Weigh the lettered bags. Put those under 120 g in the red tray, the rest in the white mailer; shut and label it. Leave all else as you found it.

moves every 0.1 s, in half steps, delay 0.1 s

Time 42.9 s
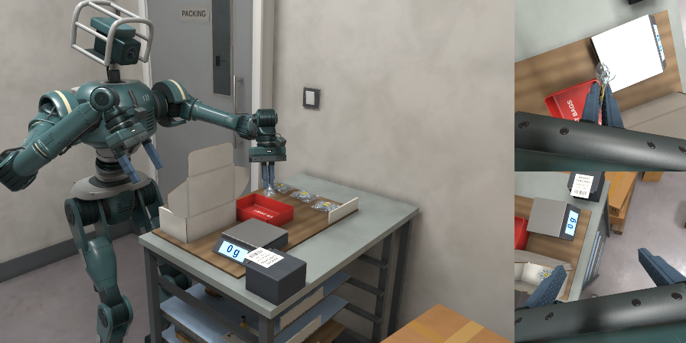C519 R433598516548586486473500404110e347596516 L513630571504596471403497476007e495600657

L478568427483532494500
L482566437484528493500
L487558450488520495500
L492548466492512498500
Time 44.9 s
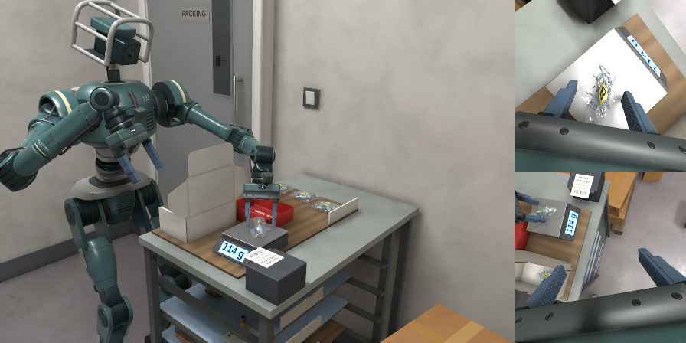C519 R433598516548586486473500404110e347596516 L507651551498590456400500505068e488609647

hold
hold
hold
hold
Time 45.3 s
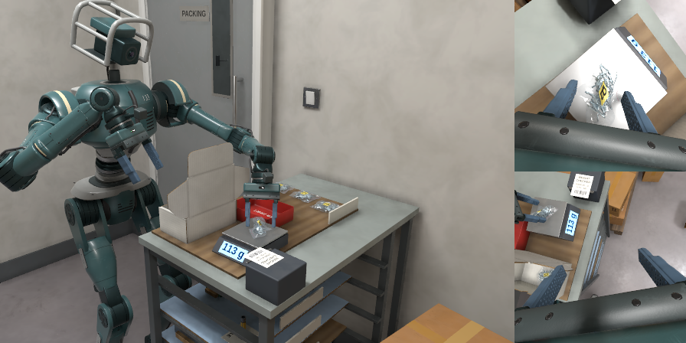C519 R433598516548586486473500404110e347596516 L507651551498590456400500505068e488609647

hold
L500506500
L500512500500500500460
L500512500500500500460
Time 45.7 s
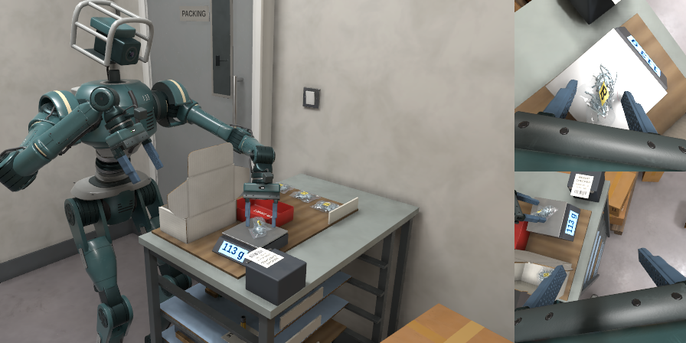C519 R433598516548586486473500404110e347596516 L507652551498590456400500505068e488609647

L500504500500500500460
L500500500500500500490
L500500500500500500490
L500500500500500500490
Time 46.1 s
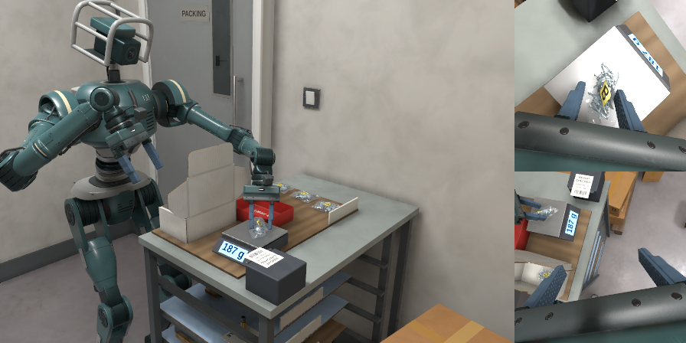C519 R433598516548586486473500404110e347596516 L507653551498590456400500505042e488610647

L500500500500500500490
L500500500500500500490
L500502500500500500490
L500500500500500500490
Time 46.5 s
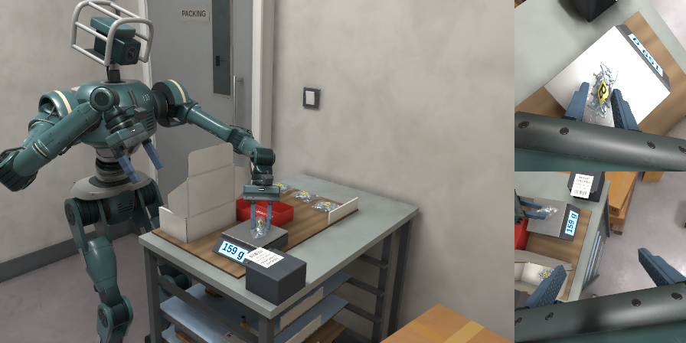C519 R433598516548586486473500404110e347596516 L507653551498590456400500505035e488610647

L500500500500500500490
hold
hold
L500502500500500500490
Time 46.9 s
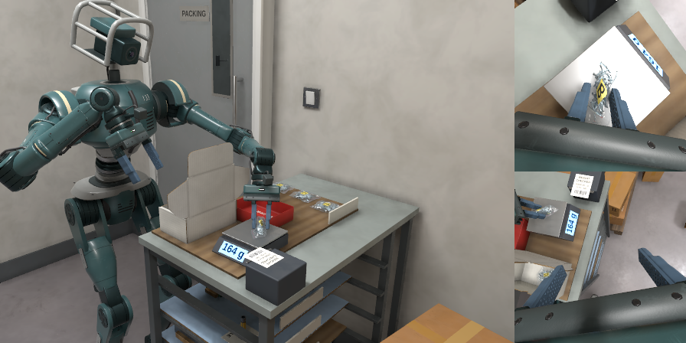C519 R433598516548586486473500404110e347596516 L507653551498590456400500505025e488610647

L500502500500500500490
L500502500500500500492
L500500500501500502492
L500500500501500502495
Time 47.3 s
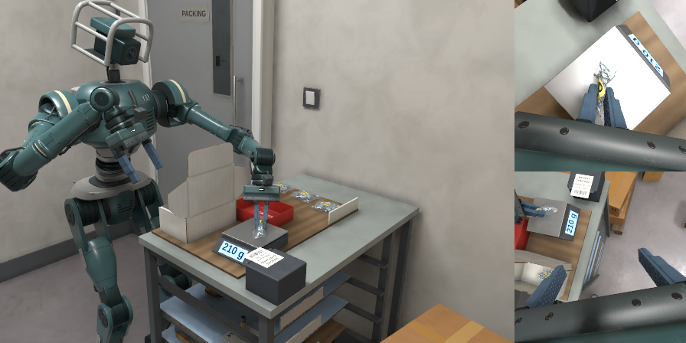C519 R433598516548586486473500404110e347596516 L507653551498590456400500505010e488610647

hold
hold
L499498503
L502478515498502501500
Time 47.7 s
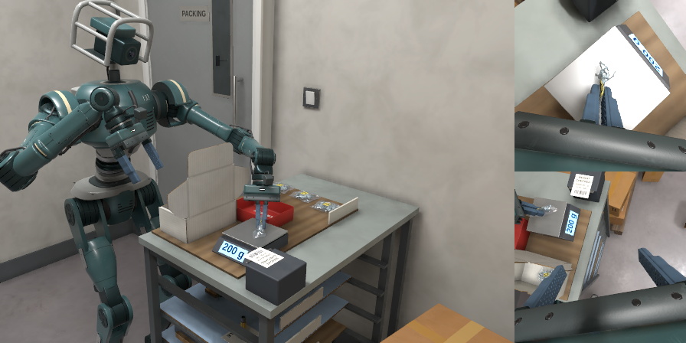C519 R433598516548586486473500404110e347596516 L508653551497590457400500505006e488610646

L508458534499506505500
L517444557497514511500
L521446576497522515500
L525454587496524514500
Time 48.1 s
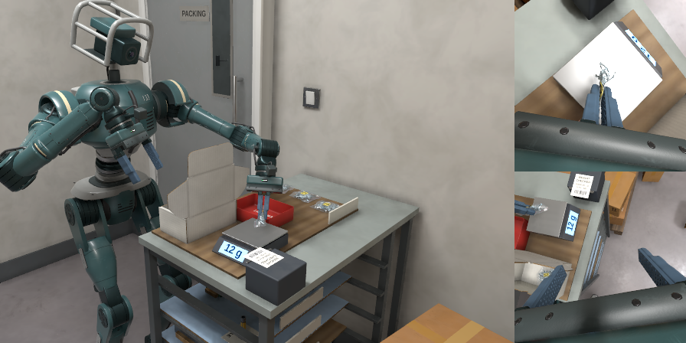C519 R433598516548586486473500404110e347596516 L509646558492589456401496510006e491608653

L526466592495522512490
L524490597496516505500
L520518595496510498500
L513546582497502490500
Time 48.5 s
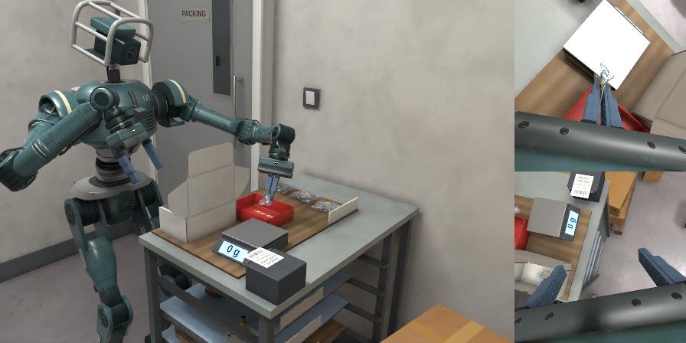C519 R433598516548586486473500404110e347596516 L514639577478587455404489525005e495606668

L509566567497496483500
L504574546499494482500e482528561
L502570527499494487500
L502558511500496493500
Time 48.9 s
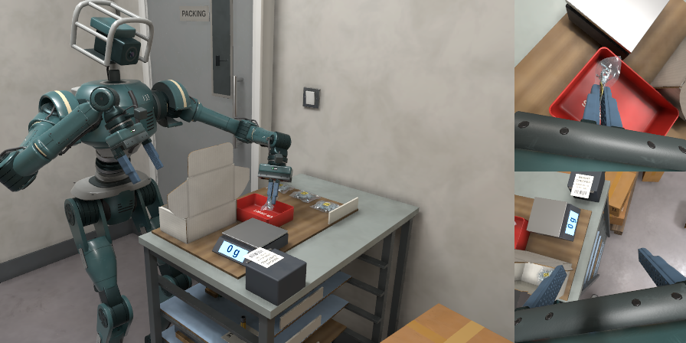C519 R433598516548586486473500404110e347596516 L516651592488588454403500525005e492610685

L499542503500498496538
L499524498
L500508500500500500500
hold
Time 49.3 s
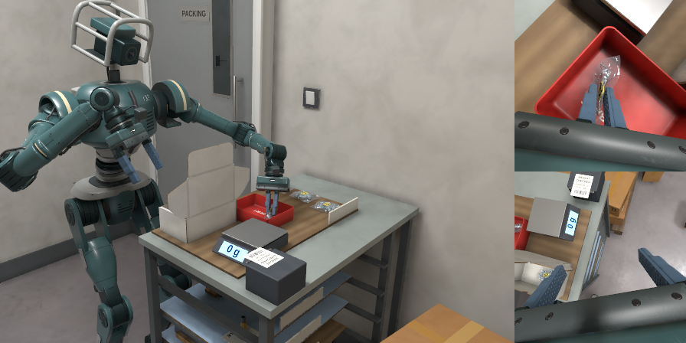C519 R433598516548586486473500404110e347596516 L516661593492588453403504523017e490614688

L500500500
hold
hold
hold
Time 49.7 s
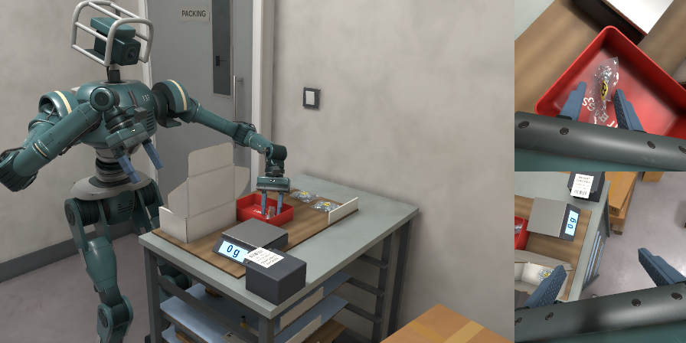C519 R433598516548586486473500404110e347597516 L517661593492588453403503523043e490614687

hold
hold
hold
hold
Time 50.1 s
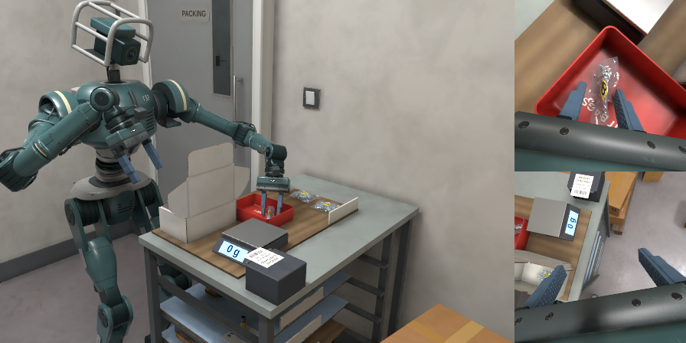C519 R433598516548586486473500404110e347597516 L517661593492588453403503523043e490614687

hold
hold
hold
hold
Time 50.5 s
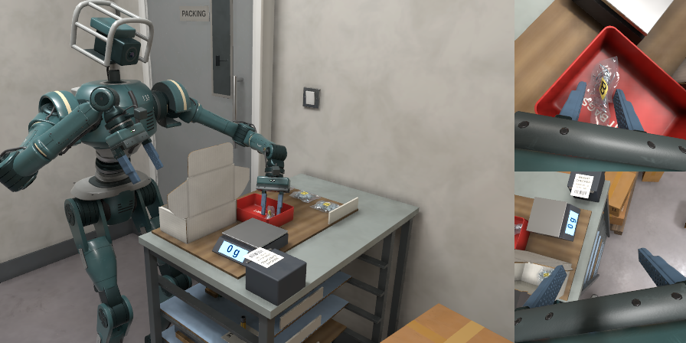C519 R433598516548586486473500404110e347597516 L517661593492588453403503523043e490614687

hold
hold
hold
hold
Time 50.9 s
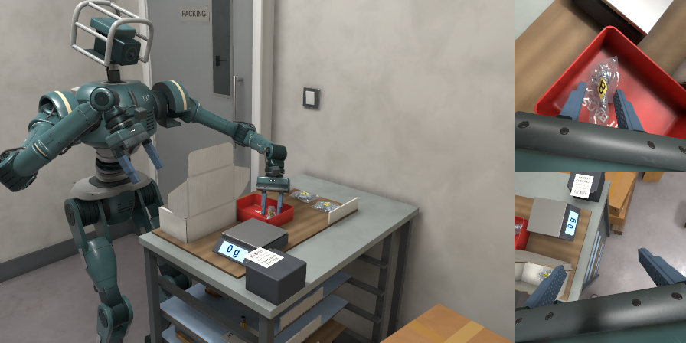C519 R433598516548586486473500404110e347597516 L517661593492588453403503523043e490614687

hold
L509472508500498500500
L522446517500494500500
L544432528497484499500
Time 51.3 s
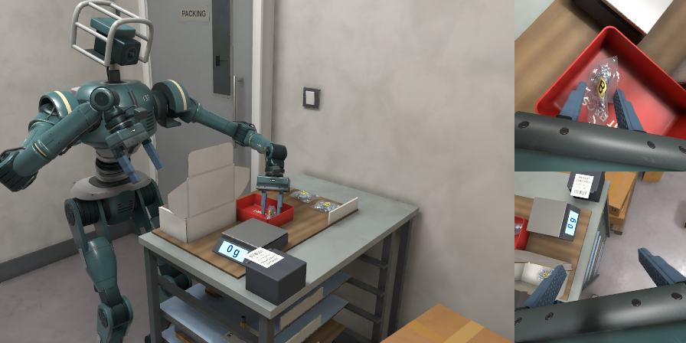C519 R433598516548586486473500404110e347597516 L517659594492588453403503522043e491613688

L563438533495472499540
L577450536493466500540
L581468536493464500540
L584488537494464501540
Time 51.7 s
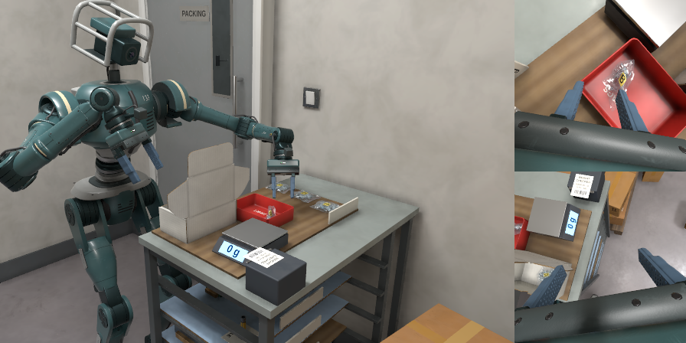C519 R433598516548586486473500404110e347597516 L529646601502586450400504505055e492607693

L584504537496464500540
L580518539497464502535
L577526541497464502500
L576534544497464502500
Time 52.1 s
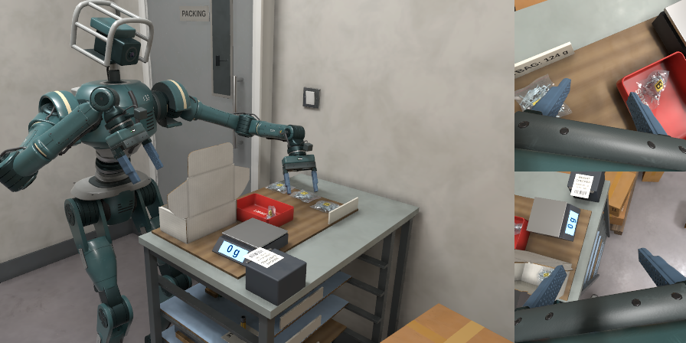C519 R433598516548586486473500404110e347597515 L547646609514585449402503478091e492606695

L574540543498466504500
L562540535499472503500
L548532527501480502500
L525518515
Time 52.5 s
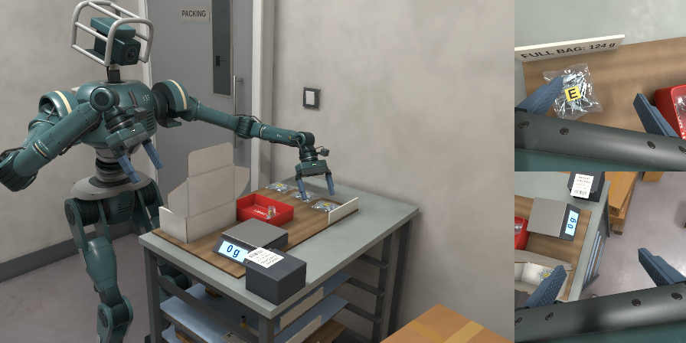C519 R433598516548586486473500404110e347597515 L562654618524584452411500455108e492608693

L508506507
L500500500499500498500
hold
hold
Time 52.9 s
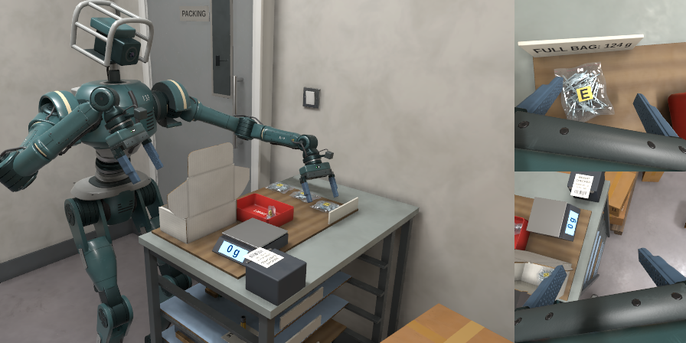C519 R433598516548586486473500404110e347596516 L565656620526584453412500452108e492608692

L511520507
L522540515
L525544515
L520534511
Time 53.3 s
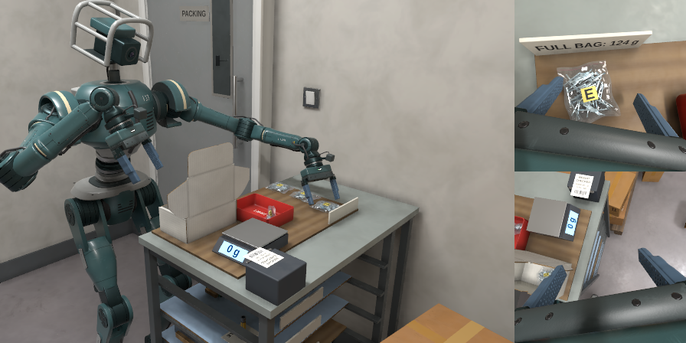C519 R433598516548586486473500404110e347597516 L567660621526584453412500452108e492609690

L510518506
L504506502
hold
hold
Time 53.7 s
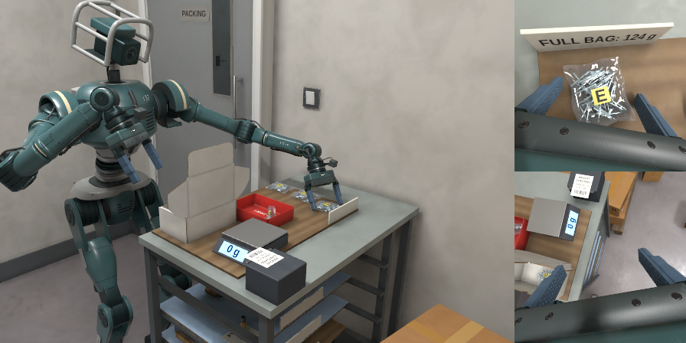C519 R433598516548586486473500404110e347596516 L570665623526584453412500452108e492611687

L500500500500500500460
L500500500500500500460
L500500500500500500460
L500500500500500500460
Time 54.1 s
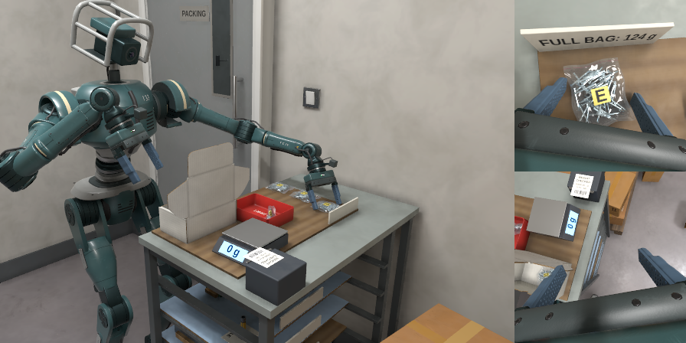C519 R433598516548586486473500404110e347597516 L570665623526584453412500452093e492611687

L500500500500500500490
L500500500500500500490
L500500500500500500490
L500500500500500500490
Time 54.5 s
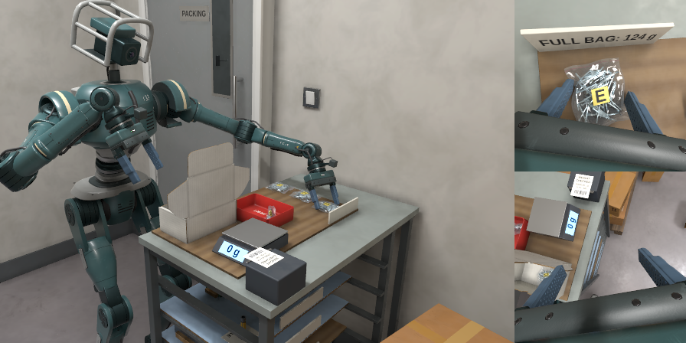C519 R433598516548586486473500404110e347597516 L570665623526584453412500452074e492611687

L500500500500500500490
L500500500500500500490
L500500500500500500490
L500500500500500500490
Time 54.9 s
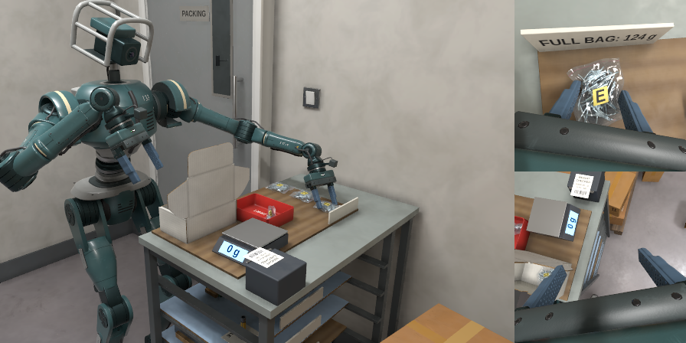C519 R433598516548586486473500404110e347597516 L570665623526584453412500452056e492611687

L500500500500500500490
L500502500500500500490
L500502500500500500490
L500502500500500500490
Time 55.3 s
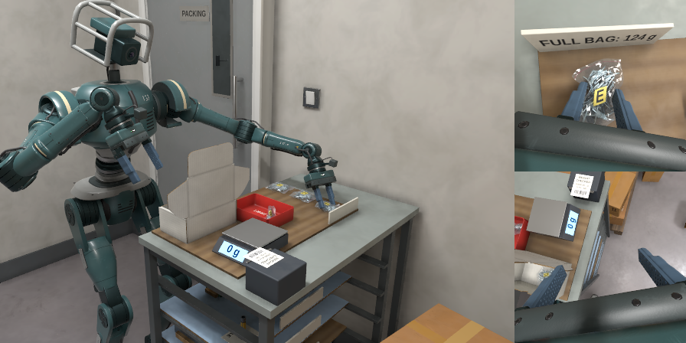C519 R433598516548586486473500404110e347597516 L570665623526584453413500452037e492611687

L500502500500500500490
L500502500501500502490
L500502500501500502490
L500500500500500500490
